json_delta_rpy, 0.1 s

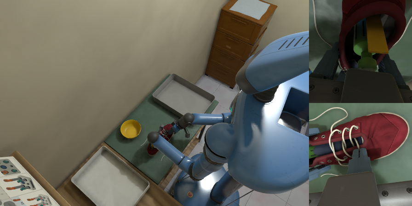R 405 -10 68, 42 26 -87, -10 -94 -33, 1. L 440 86 65, 5 -36 -93, 99 -10 9, 69. Base. Camera 103 633 1497, 31 -46 -83, -84 -54 -1

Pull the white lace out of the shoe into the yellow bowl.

{"right": {"position": {"x": -2.8, "y": -1.7, "z": 10.4}, "grip": 0.00}, "left": {"grip": 0.68}}
